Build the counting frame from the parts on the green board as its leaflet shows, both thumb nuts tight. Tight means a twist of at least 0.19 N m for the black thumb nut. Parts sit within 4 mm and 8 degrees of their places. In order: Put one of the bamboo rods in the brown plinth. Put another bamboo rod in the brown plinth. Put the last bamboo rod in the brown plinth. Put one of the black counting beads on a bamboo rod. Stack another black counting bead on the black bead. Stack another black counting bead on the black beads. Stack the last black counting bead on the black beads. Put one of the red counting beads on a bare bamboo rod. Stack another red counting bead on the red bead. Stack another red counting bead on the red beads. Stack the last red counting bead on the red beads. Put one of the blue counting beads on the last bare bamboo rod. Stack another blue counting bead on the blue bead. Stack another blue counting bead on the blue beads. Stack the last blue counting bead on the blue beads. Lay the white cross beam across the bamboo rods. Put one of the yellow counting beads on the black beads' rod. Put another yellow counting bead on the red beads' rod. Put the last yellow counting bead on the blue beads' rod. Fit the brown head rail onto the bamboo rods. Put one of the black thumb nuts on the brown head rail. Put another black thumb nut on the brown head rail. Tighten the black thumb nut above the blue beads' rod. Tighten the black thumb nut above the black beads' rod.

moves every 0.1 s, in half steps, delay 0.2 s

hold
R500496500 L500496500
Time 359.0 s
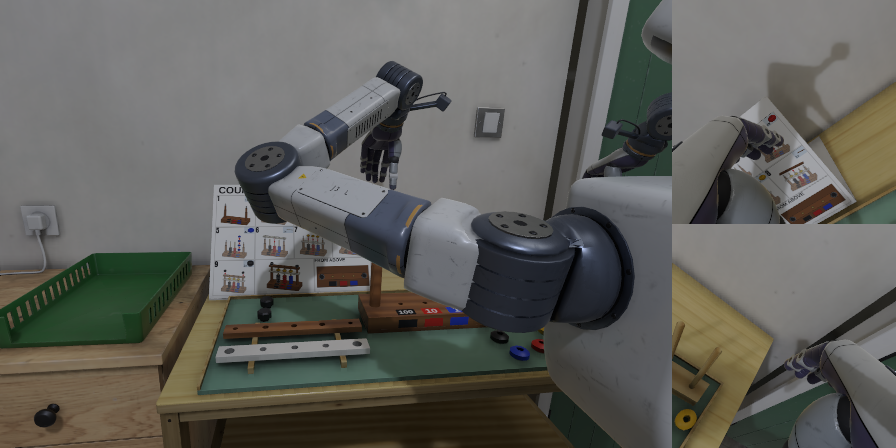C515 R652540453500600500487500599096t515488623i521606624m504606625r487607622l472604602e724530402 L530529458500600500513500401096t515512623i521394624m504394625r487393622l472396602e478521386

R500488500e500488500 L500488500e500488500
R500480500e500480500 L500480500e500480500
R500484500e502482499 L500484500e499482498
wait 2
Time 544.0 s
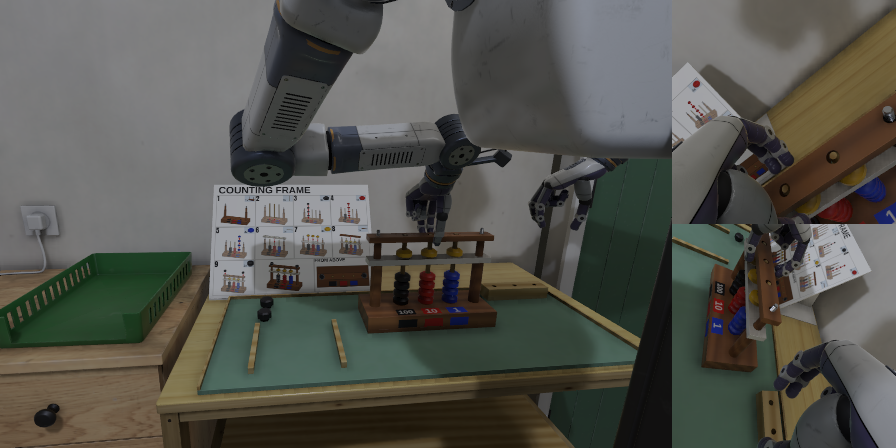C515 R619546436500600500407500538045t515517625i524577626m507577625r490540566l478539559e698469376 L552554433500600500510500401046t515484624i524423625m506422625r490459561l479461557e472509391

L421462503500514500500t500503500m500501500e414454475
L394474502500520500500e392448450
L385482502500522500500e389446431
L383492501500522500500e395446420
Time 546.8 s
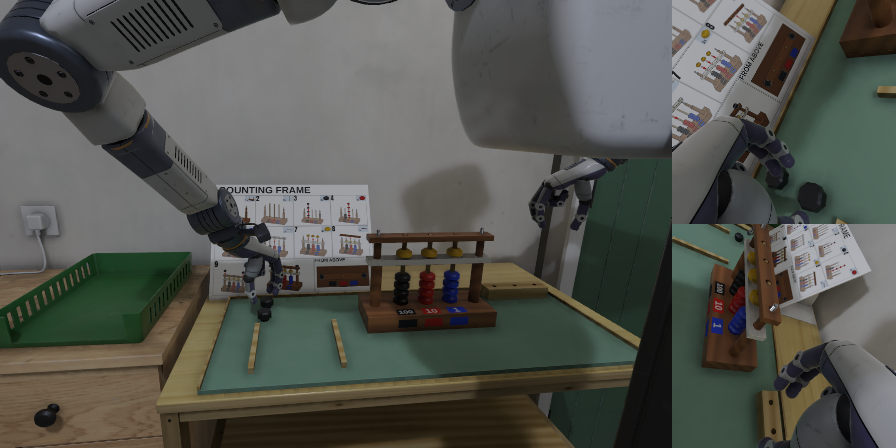C515 R619546436500600500407500538045t515517625i524577626m507577625r490540566l478539559e698469376 L463589427500600500446500416042t515481624i524425625m506425625r490460566l479461560e429485352

L500532500t500496500i500505500m500504500
L500514500500500500500t500497500i500505500m500504500r500500501
Lt500497500i500505500m500504500
Lt500497500i500505500m500504500
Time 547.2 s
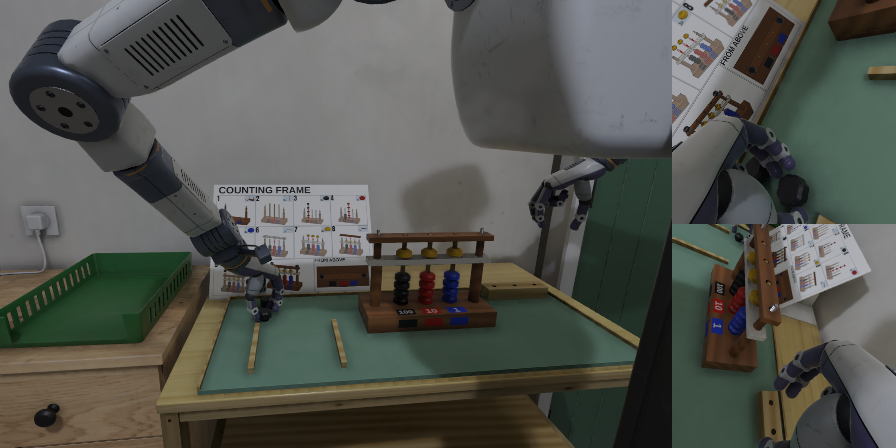C515 R619546436500600500407500538045t515517625i524577626m507577625r490540566l478539559e698469376 L464597427500600500446500416034t515478624i524429625m506428625r490459566l479461560e431491353

Lt500497500i500505500m500504500
Lt500497500i500505500m500504500
Lt500501500i500499500m500504500
Lt500499500i500501500m500499500
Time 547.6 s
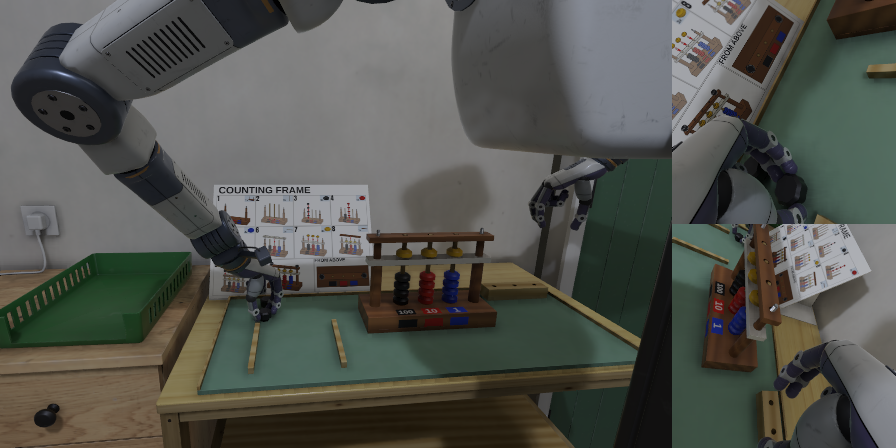C515 R619546436500600500407500538045t515517625i524577626m507577625r490540566l478539559e698469376 L463597427500600500446500416026t515475624i524434625m506433625r490460566l479461560e432491353

Lt500493499i499504499m500501499r500500499l500500499
L513492505t501487497i499507498m500504498r500500497l500500497
L537478513t501490498i499505499
L554468520t501490498i499506499m500505499r500500497l501500497
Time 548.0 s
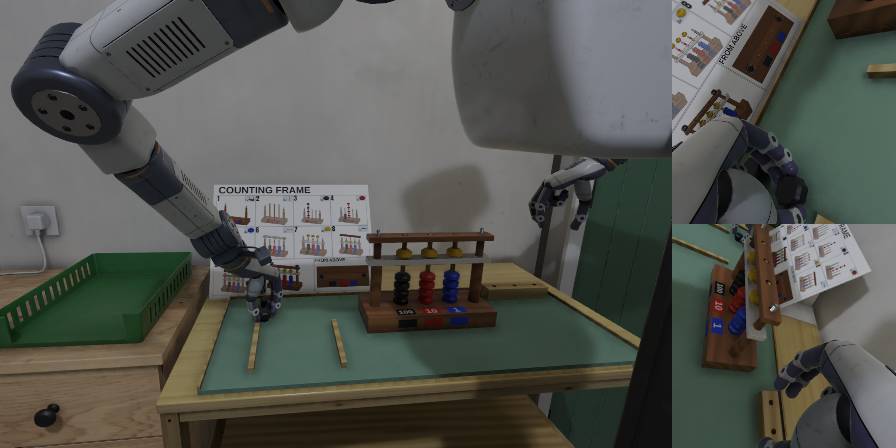C515 R619546436500600500407500538045t515517625i524577626m507577625r490540566l478539559e698469376 L463597427500600500446500416025t515475624i524435626m506434625r490460566l479461560e432491353

L555468518t501490498r500500497l501500497e504460549
L549472514t501489497i499507498m500506498r500500497e502488519
L544474512t501488497r500500497l500500498e502512495
L541474511r500500497l500500498
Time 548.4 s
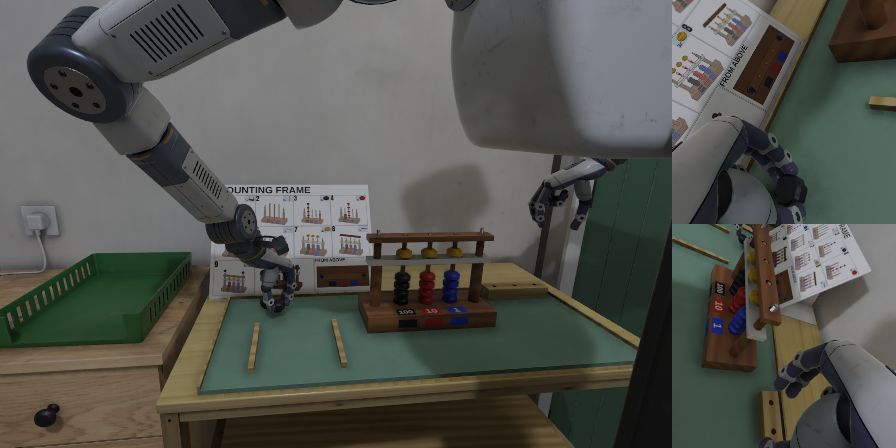C515 R619546436500600500407500538045t515517625i524577626m507577625r490540566l478539559e698469376 L472592430500600500446500416023t515474624i523436626m506435625r490460562l479461556e432485361

L558464519l500500498
L582452527t502487497r500499498l500499498
L601442534
L603438534r500499499
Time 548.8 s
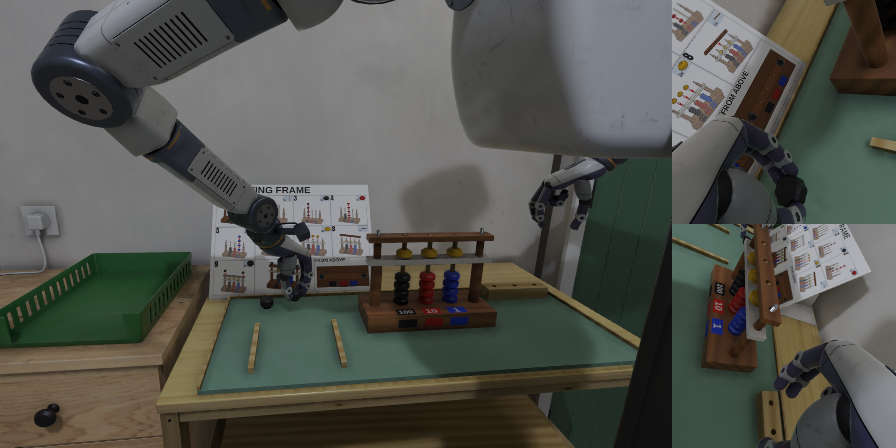C515 R619546436500600500407500538045t515517625i524577626m507577625r490540566l478539559e698469376 L484585434500600500446500416023t515474624i523436626m507435625r490460558l479461553e433488360

L600440532t501486497i499507498r499499499l500499499e526512545
L602440533e531510554
L602440533m499506498r500499499l500499499
L601440534r500499499
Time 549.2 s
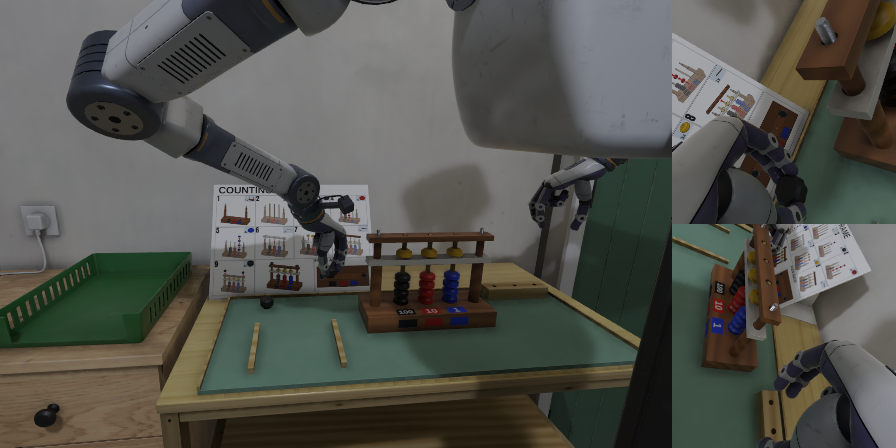C515 R619546436500600500407500538045t515517625i524577626m507577625r490540566l478539559e698469376 L502574440500600500446500416023t515474624i523436626m507435625r490459557l479459552e436491366

L603438534t502486496r500498499
L602440533
L605442525e559500567
L606446513e563498565
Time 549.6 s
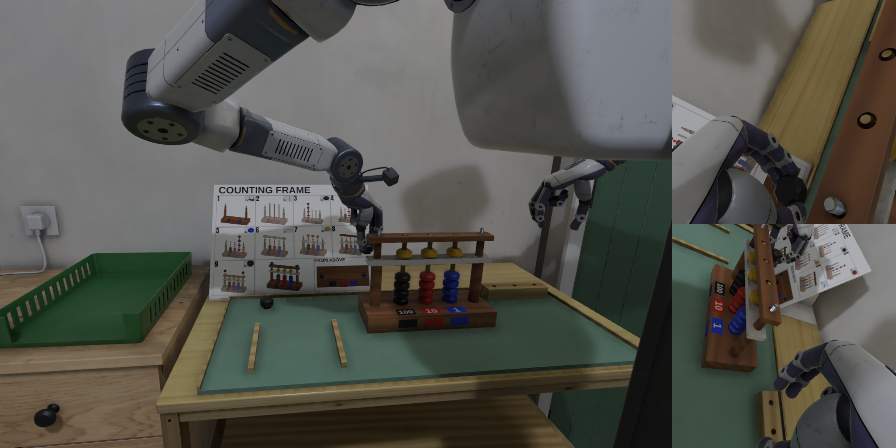C515 R619546436500600500407500538045t515517625i524577626m507577625r490540566l478539559e698469376 L525561447500600500446500416023t515473624i523436626m506435625r490457556l478458551e447493381

L612450497e567502561
L613456481e568508554
L614462469e572510547
L611466462e576512543
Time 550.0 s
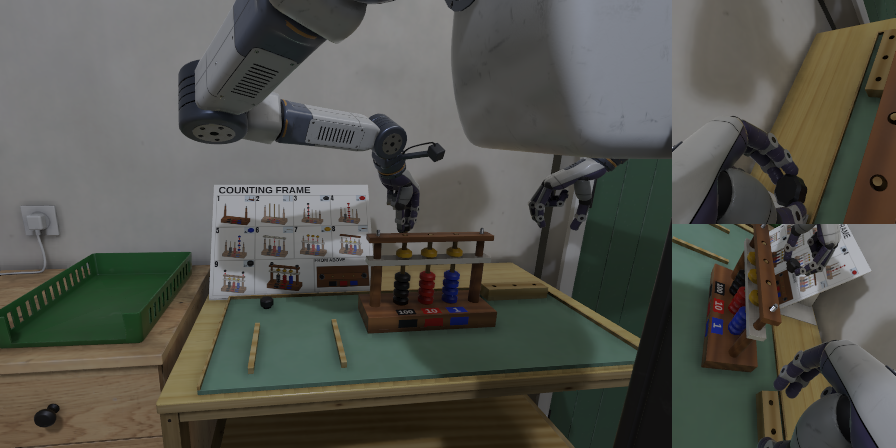C515 R619546436500600500407500538045t515517625i524577626m507577625r490540566l478539559e698469376 L543551449500600500446500416023t515473624i523436626m506435625r490457556l478458551e457493391

L611468458e582512540
L608470457e585510539
L590484465e574508529
L560502478
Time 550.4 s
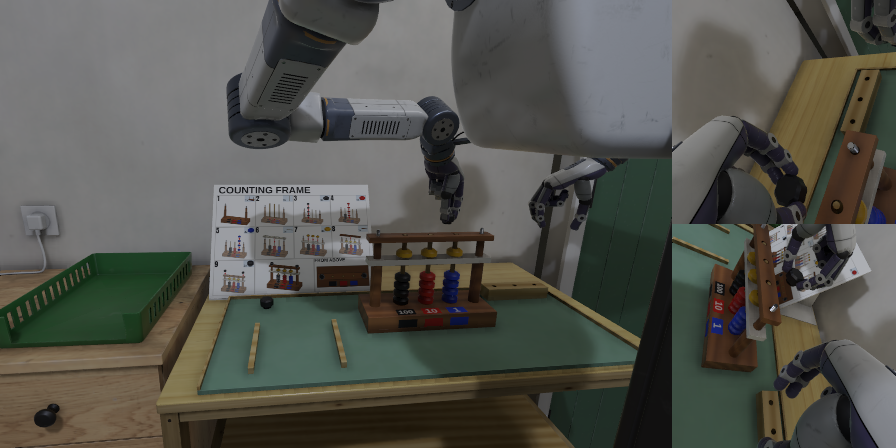C515 R619546436500600500407500538045t515517625i524577626m507577625r490540566l478539559e698469376 L569543441500600500446500416023t515473624i523436626m506435625r490457556l478458551e476496402

L530512488
L511508495
hold
hold
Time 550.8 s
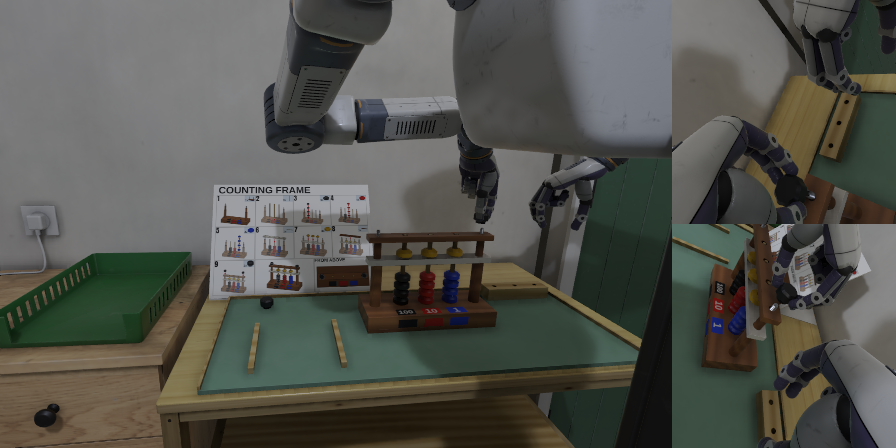C515 R619546436500600500407500538045t515517625i524577626m507577625r490540566l478539559e698469376 L580543437500600500446500416023t515473624i523436626m506435625r490457556l478458551e483497404

hold
L502506499
L504512498
L504516498
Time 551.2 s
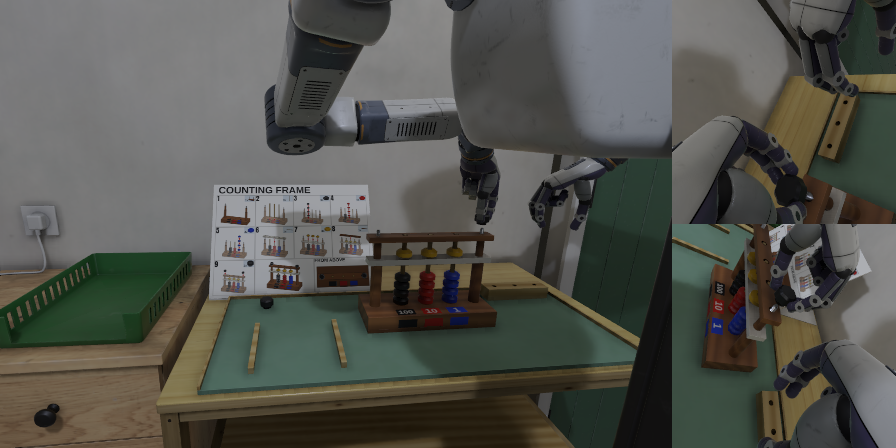C515 R619546436500600500407500538045t515517625i524577626m507577625r490540566l478539559e698469376 L580543437500600500446500416023t515473624i523436626m506435625r490457556l478458551e484498404

L502514499
L500512500t500486497i499508498
L500510500
L500508500
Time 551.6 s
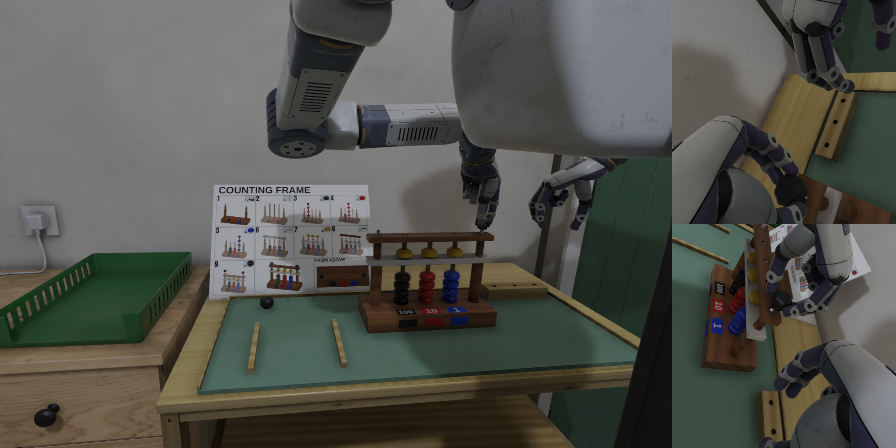C515 R619546436500600500407500538045t515517625i524577626m507577625r490540566l478539559e698469376 L580546437500600500446500416023t515473624i523436626m506435625r490457556l478458551e484499403

hold
hold
L500500500t501493498i500504499m500503499
Lt500501500i500501500m500501500
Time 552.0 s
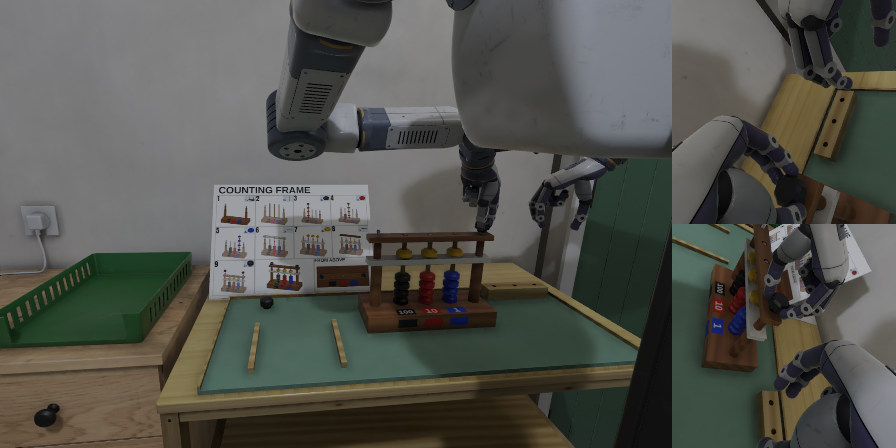C515 R619546436500600500407500538045t515517625i524577626m507577625r490540566l478539559e698469376 L580547437500600500446500416023t514474624i524436626m506435625r490457556l478458551e484500403

Lt500502500i500498500m500498500
R496498502t500501500i500498500m499499500 L497496499t500504500i499496500m500496500
R479494502500492500500t500505499i500496499m499497499r500500499 L490474498t500509500i500488500m500489500r500501502l500501501
R456486501500482500500t500503500m500496500r500501500 L478452500500498500500t500507500r500503503l500502505
R432480502500474500500t500505499i500497499m500498499e473506555 L446452499500494500500t501503500m500495500r500501505l500501504
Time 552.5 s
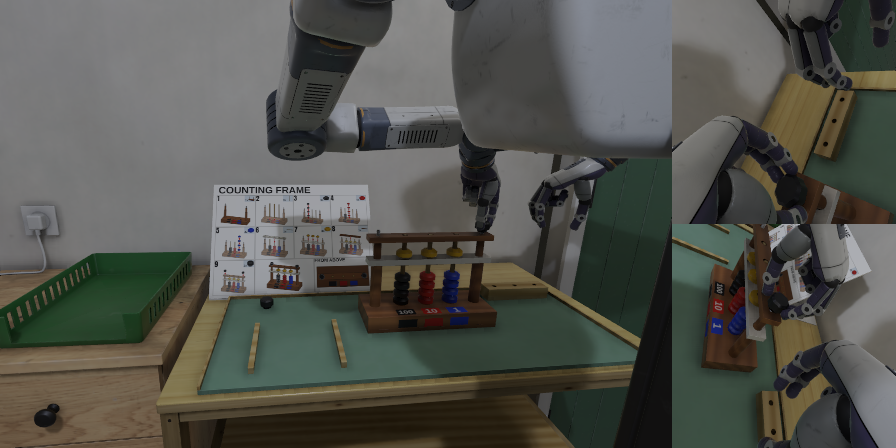C515 R619546436500600500407500538044t515517625i524576626m506577625r490540566l478539559e698469377 L580547437500600500446500416030t514477624i523433626m506432625r490457556l478458551e484500403

R415478503499468498500t500499500i500501500m500501500r500500501 L413468495500488500500i500499499r500501503l500501503e426478480
R406482503499464498500t500504500i500498500m500498500r500500499 L390488493499484498500r500500502l501501504e407484463
R403486502500464500500t500498500i500501500m500501500r500499500 L384500494499484498500r500501505l501501504e403486451
R403490502500464500500t500504500i500498500m500498500r500500499 L381508493498486501500
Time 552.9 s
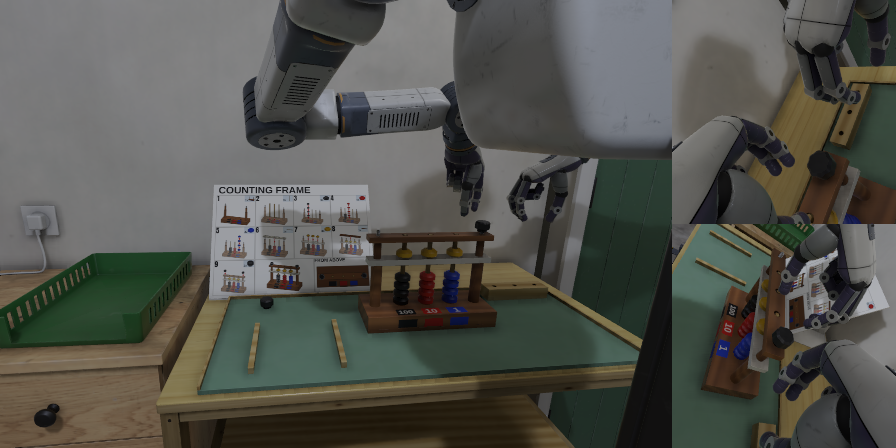C515 R602542436500600500401500516037t515521624i524573625m506574625r490540566l478539559e691471390 L565539436500600500452500412042t515482624i524425625m506425625r490459561l478461556e470495399

R408492502500466500500t500498500i500501500m500500501r500500501 L384512494498486501500r500501503
R420498501498470501500m500499500 L386518498498486501500r500500502l500500501
R439500503501478502500 L386520499500484500500r500500501
R463500502501486502500 L385524502501484502500e427480427
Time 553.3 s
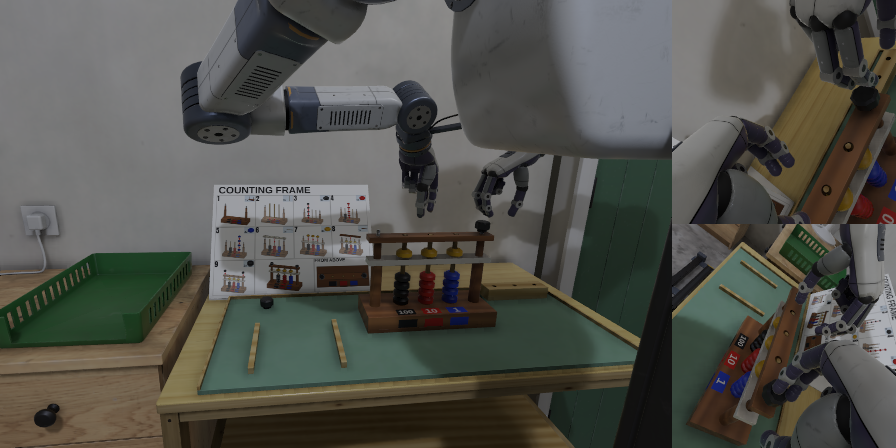C515 R584540437501600500400500493037t515521624i524573625m506573625r490540566l478539559e679475405 L541541435500600500462500408042t515482624i524425625m506425625r490460565l479461559e452493386

R487500500 L387528501501484502500e437476428
L386532504500486500500
L392534506500486500500
L392538510500484500500
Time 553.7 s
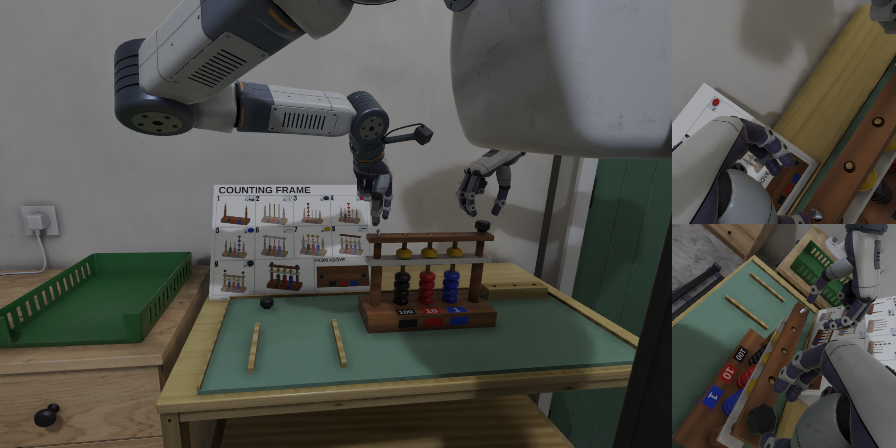C515 R579540437500600500401500487038t515520624i524573625m506573625r490540566l478539559e675476408 L519546435500600500472500404042t515482624i524425625m506425625r490460566l478461560e438489371

L392542512500484500500
L391546513500486500500
L392546512500486500500
L392546512500484500500e483484466
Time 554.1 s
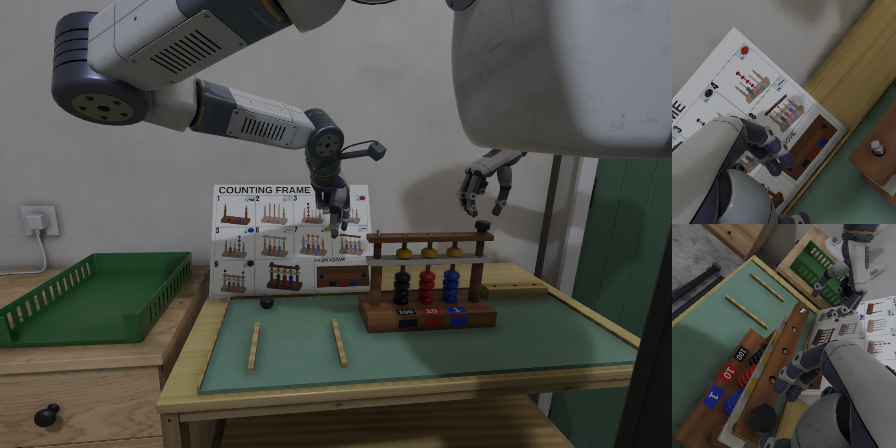C515 R579540437500600500401500487038t515520624i524573625m506573625r490540566l478539559e675476408 L497555437500600500482500402042t515482624i524425625m506425625r490460566l478461560e432486359

L393548514500484500500
L398552514500484500500
L403562511500484500500
L420578510501484502500
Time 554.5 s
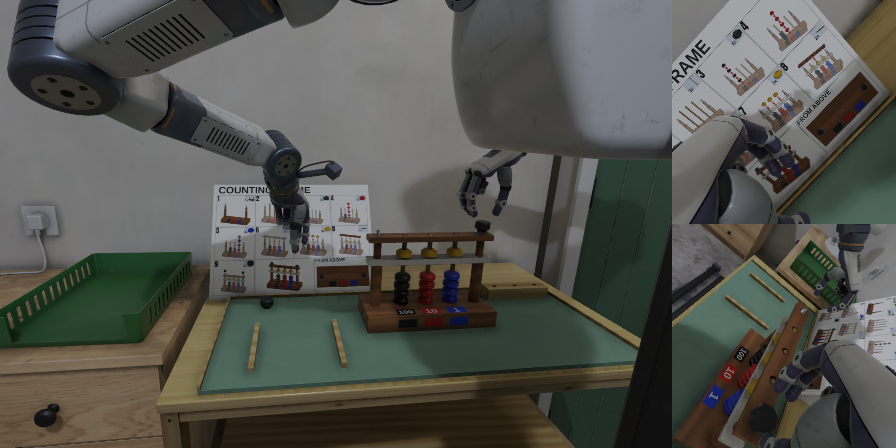C515 R580540437500600500401500487038t515520624i524573625m506573625r490540566l478539559e675476408 L476564440501600500492500400042t515482624i524425625m506425625r490460566l478461560e429484353

L437590508501486502500
L464588504500488500500
L483574502500490500500
L496544500
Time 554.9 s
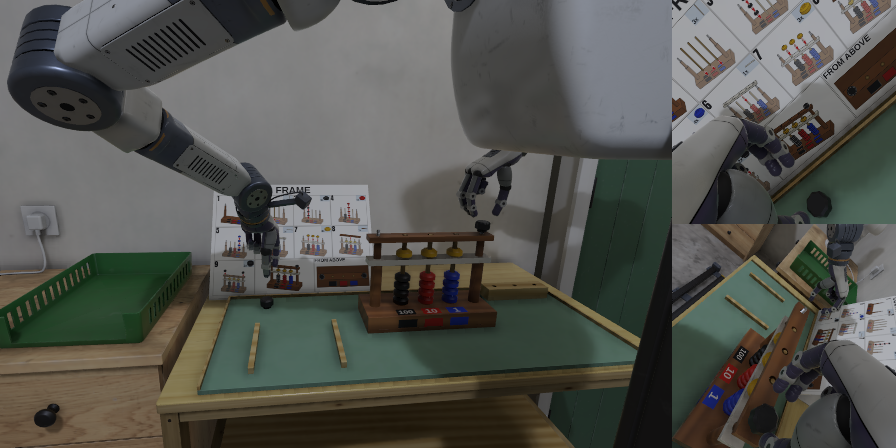C515 R579540437500600500401500487038t515520624i524573625m506573625r490540566l478539559e675476408 L463579441500600500501500400042t515482624i524425625m506425625r490460566l478461560e430488353

hold
L500502500
hold
L500500500
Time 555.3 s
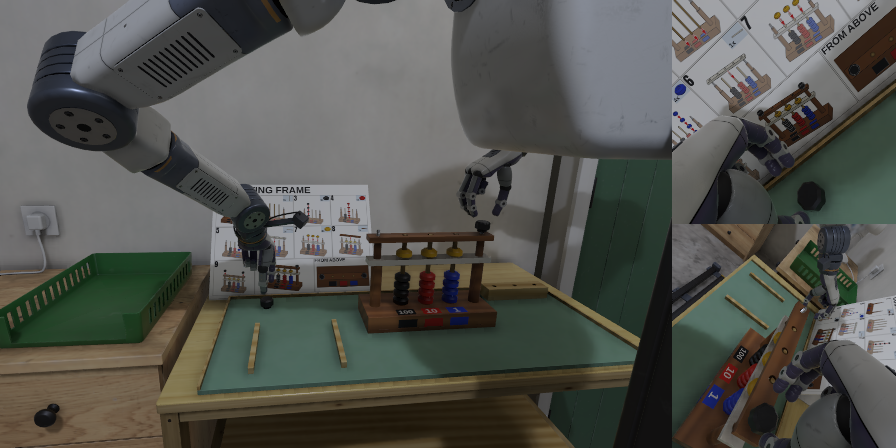C515 R580540437500600500401500487038t515520624i524573625m506573625r490540566l478539559e675476408 L462586441500600500505500400042t515482624i524425625m506425625r490460566l478461560e433493354

L501510502
L501530502
L503546501t500496500m500501500e515522513
L501550502t500492499i500503500m500503499r500500498l501499498e518524514
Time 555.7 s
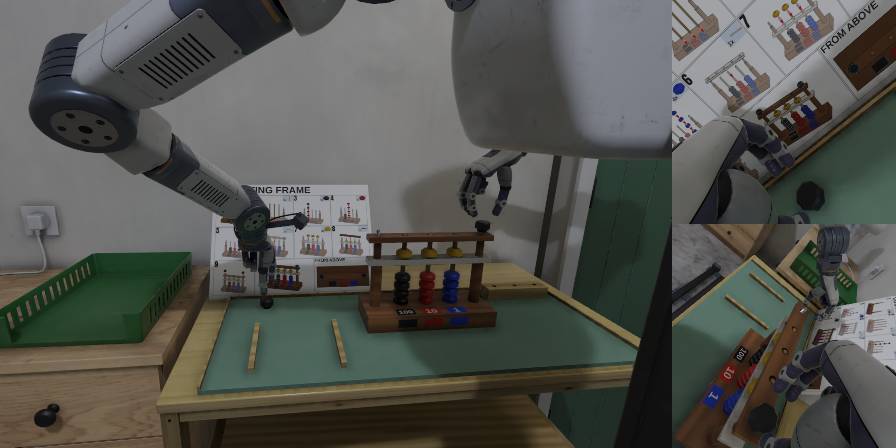C515 R580540437500600500401500487038t515520624i524573625m506573625r490540566l478539559e675476408 L462588442500600500505500400042t515482624i524425625m506425625r490460566l478461560e433494354

L500540500t500495500i500504500m501505500r500499500l501500500
L501524497t500496500r500500501
Lt500497500i500504500m500504500r500500501l500500501
Lt500497500i500504500m500505500
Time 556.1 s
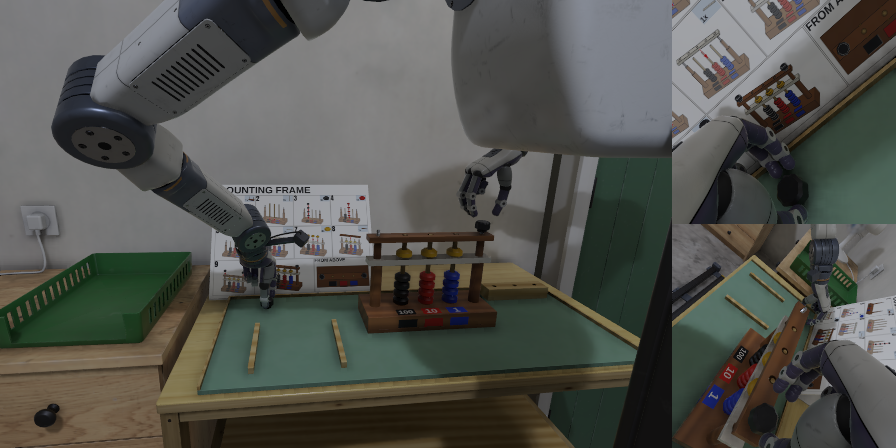C515 R580540437500600500401500487038t515520624i524573625m506573625r490540566l478539559e675476408 L462597442500600499505499400033t515476624i524428625m506428625r490460565l479461559e436499356

Lt500496500
Li500504500m500504500
Lt499501500m500499500
Li500504500m500499500
Lt500494499i499500500m500503499
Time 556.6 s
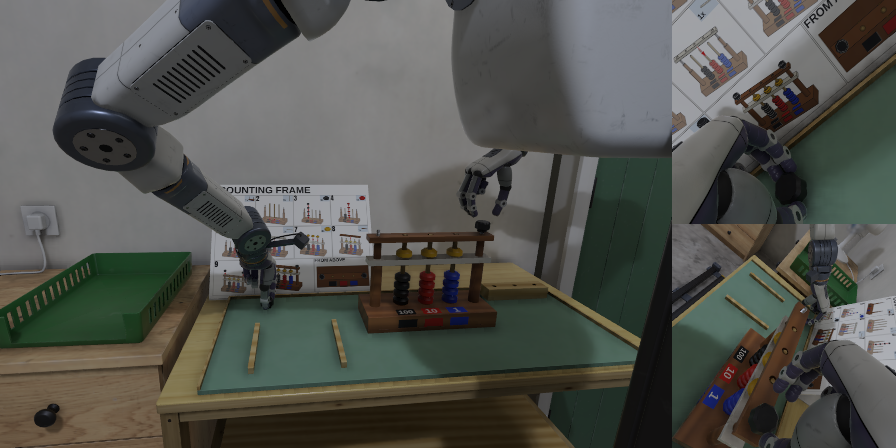C515 R580540437500600500401500487038t515520624i524573625m506573625r490540566l478539559e675476408 L462597441500600500505500400025t516473625i524433625m507433625r490460566l479461560e436499356

R500502500 L503496501t501489498i499501500m500505499r500500497l500500497
R500514500 L519478498500498500500t501491498i500500499m500504499
R500526500 L541456493500496500500i500503499r500500497
R500534500 L561432488500494500500t501492498i500504499m499505498r500500497l501499498
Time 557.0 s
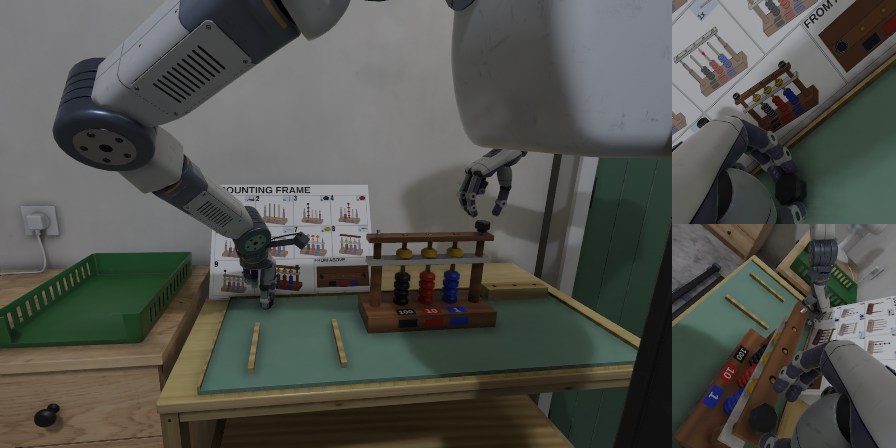C515 R580541437500600500401500487038t515520624i524573625m506573625r490540566l478539559e675476408 L463597441500600500505500400024t515472624i523433626m507433625r490460564l479461558e436499356

R500532500500494500500 L573418485500494500500t501491498i499505499m499506498r500500497l501499498
R500522500499458498500e475532512 L577414485500494500500t501489497i499505499r500500497l501499498
R500508500500420500500 L577416485500494500500t501487497i499506499m500507498r500500497l500500498
R498502501500394500500 L577416485500492500500l500500498e499488516
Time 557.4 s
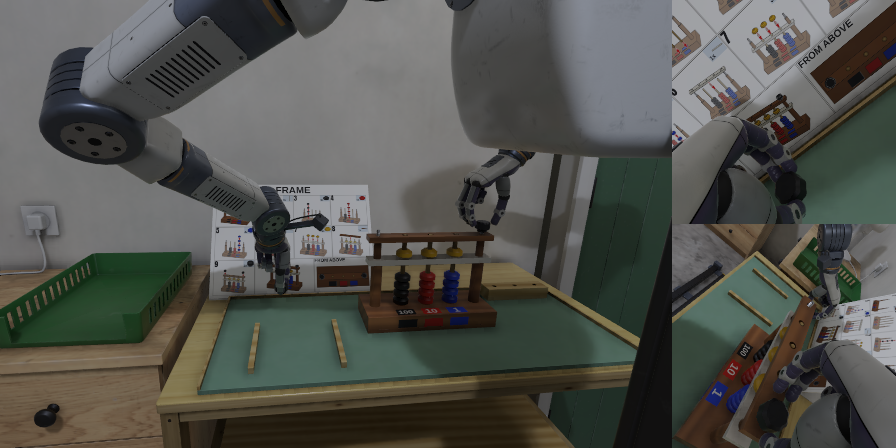C515 R580547437500600500401500483038t515520624i524573625m506573625r490540566l478539559e672481409 L475583439500600500509500400023t515471624i523433625m506434625r490460561l479460555e434496354

R496500502500386500500 L578414487498492501500t501487496i499507498r500499497l500500498
R498498501498386501500 L579414484498492501500m500507497l500499498
R500498500497386499500e405490551 L579414484497494499500
R500498500499384498500e402474550 L581412483499494498500r499499499l500499499
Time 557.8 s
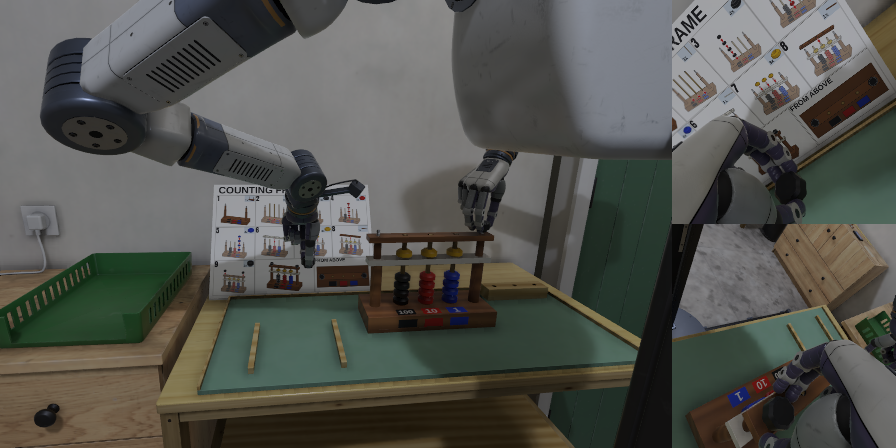C515 R579548437500600501437500423038t515520624i524573625m506573625r490540566l478539559e658484418 L490566436500600500514500401022t516471624i523434625m506434625r491459557l479460552e434495358

R498498501502386499500 L579414484500494500500
R499498503502384499500 L587422482500492500500
R501498502501386497500e427476524 L590434483498492501500i500506499r500498499
R501498502501384497500e432452524 L588468484498494501500
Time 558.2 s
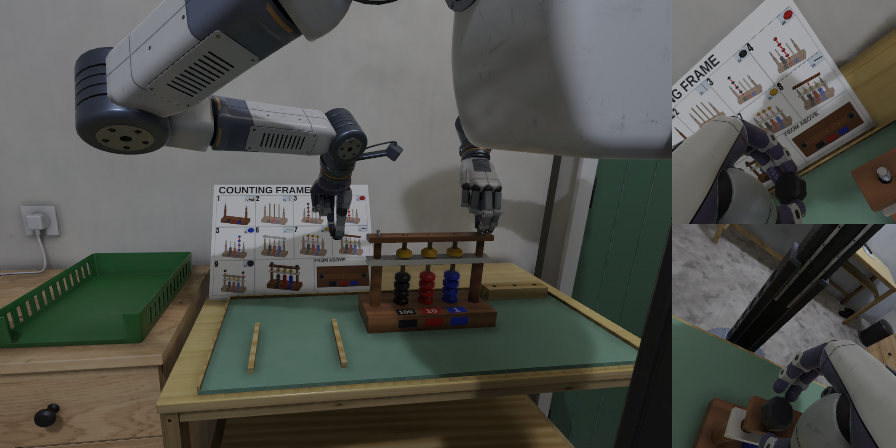C515 R579548437499600500510500401038t515520624i524573625m506573625r490540566l478539559e640481425 L506548433500600501519501402022t516471624i523434625m506434625r490458556l478458551e440497367

R500500500501390497500e439442521 L572500488500494500500
R500500500501426497500 L544514490
R500498500
R500498500500494500500 L504502498
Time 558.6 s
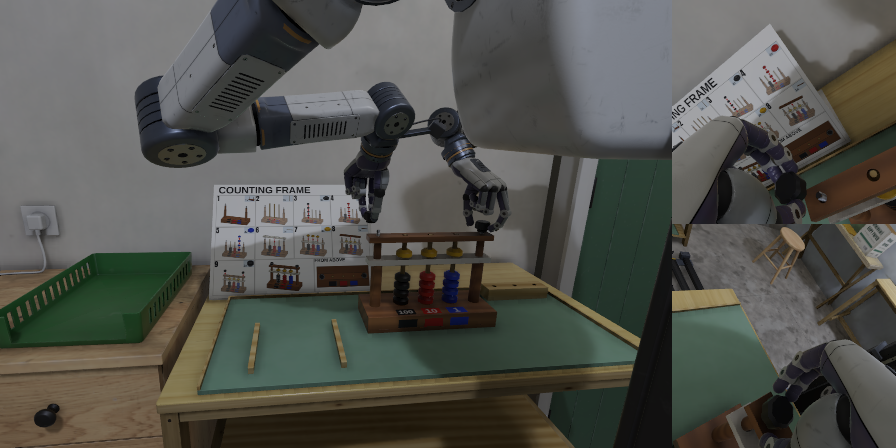C515 R579548437500600500576500436038t515520624i524573625m506573625r490540566l478539559e629472429 L522543430500600500523500403022t516471624i524434625m506434625r490457556l478458551e450502377

hold
hold
hold
L499506498
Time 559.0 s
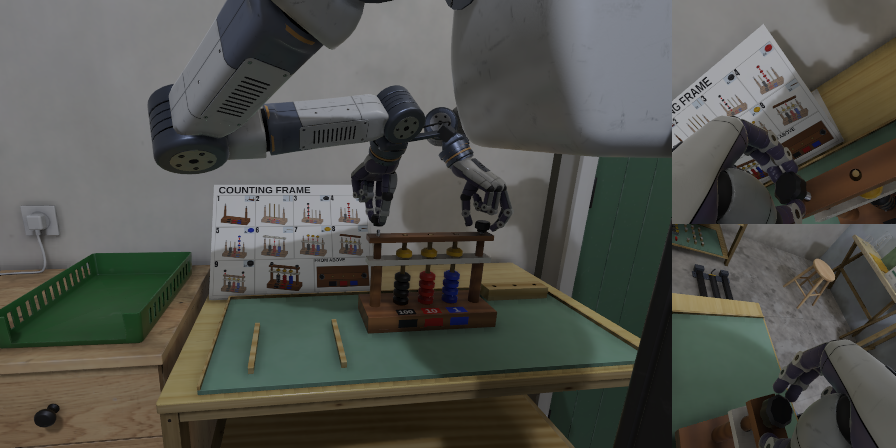C515 R579547437500600500581500441038t515520624i524573625m506573625r490540566l478539559e629472429 L523544429500600500524500403022t516471624i524434625m506434625r490457556l478458551e450503377

L501512497
L501516497
L502514499
L500514500
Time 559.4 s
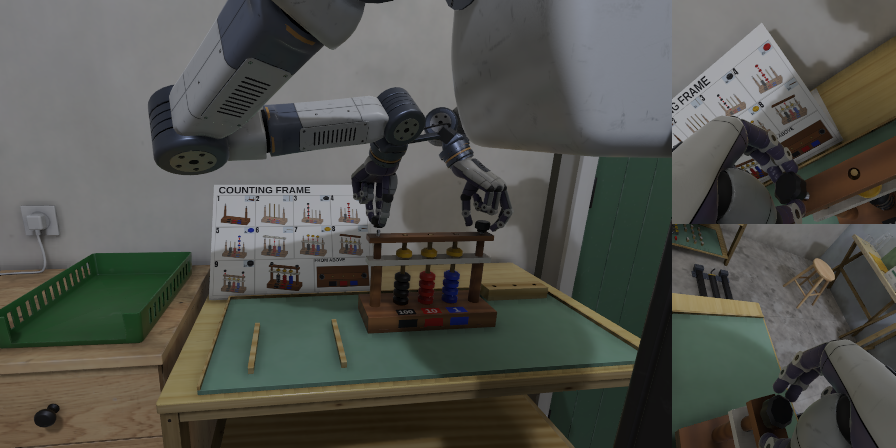C515 R579547437500600500580500441038t515520624i524573625m506573625r490540566l478539559e629472429 L523545429500600500524500403022t516471624i524434625m506434625r490457556l478458551e450503377

L500512500
hold
L500502500
hold
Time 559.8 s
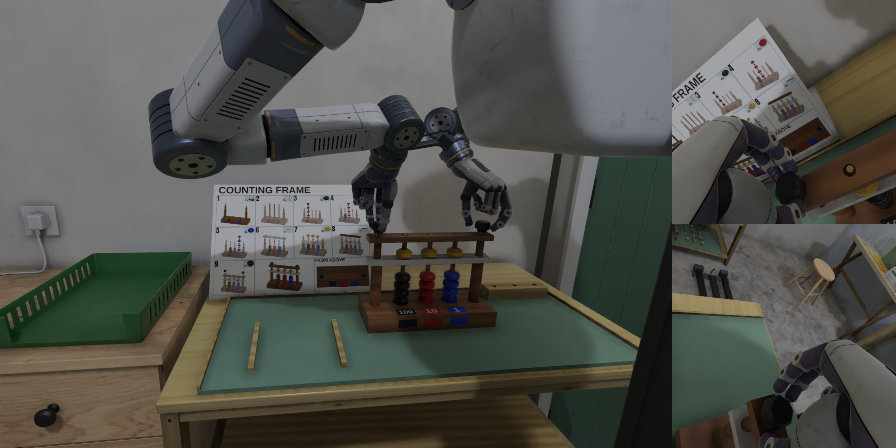C515 R579547437500600500580500441038t515520624i524573625m506573625r490540566l478539559e629472429 L523548429500600500524500403022t516471624i524434625m506434625r490457556l478458551e450504376

hold
R503500501t500504500i500496500m500496500 Lt501485496i498507498m500507498
R504500500 L500500500t501484496m500508498
Rt500504500i500496500m500496500
Rt500503500i500496500m500496500
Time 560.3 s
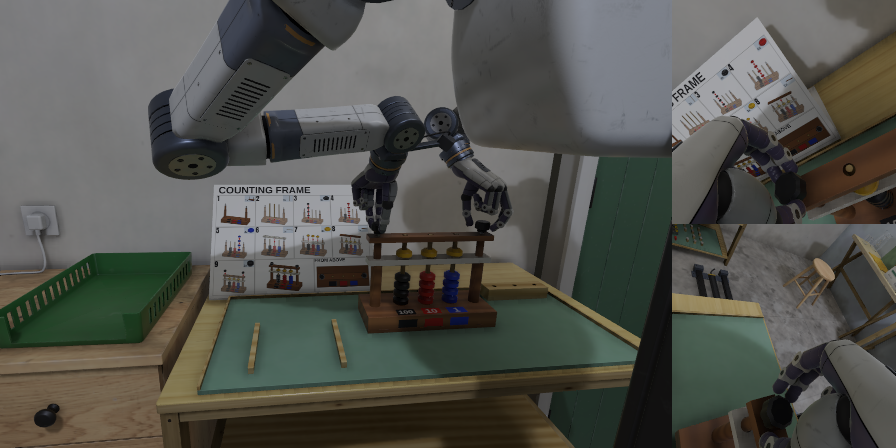C515 R580547437500600500580500441034t515522624i524571625m506571625r490540566l478539559e629472429 L523548429500600500524500403022t515471624i524434625m506434625r490457556l478458551e450504376

Rt500503500i500496500m500496500 L498500501t500489497i499505498m500505498
R500500500500506500500t500499500i500496500m500496500 L498500501498506501500
R500500500500544500500t500498500i500496500m500496500 L498500501498544501500e464466486
R500502500500586500500i500496500m500501500e530514494 L498502501500586500500
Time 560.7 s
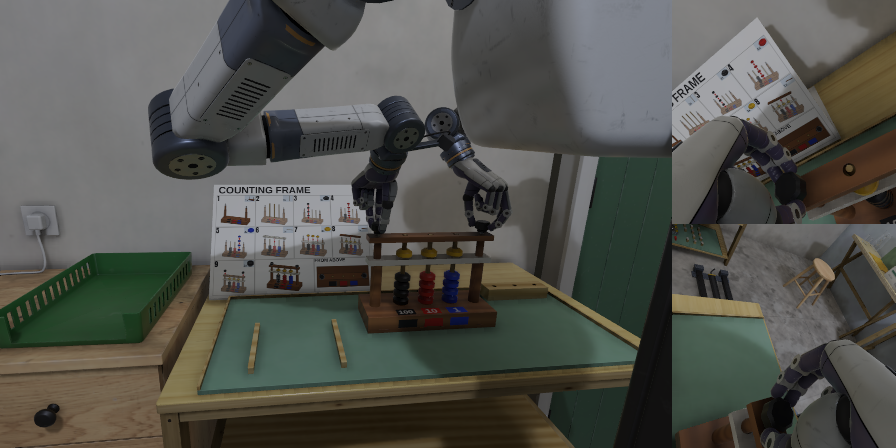C515 R580547437500600500580500440026t515525624i524566625m506566625r490540566l478539559e630472429 L523547429500600500522500403023t515471624i523434625m506434625r490457556l478458551e450504376

R498502501500608500500i500496500 L497502499500608500500t500488497m500506498
R498500501500610500500t500504500i500499500m500498500r500500499 L497500499499612498500t500485496i499507498m500507498
R500500500500600500500t501511498i499496498m500494498r500500498l500501499e565512482 L497500499499602498500t500484495i499508498e461426488
R500500500500588500500t501516496i498493497m500491497r500500497l501501497 L498500501501590497500m500508497
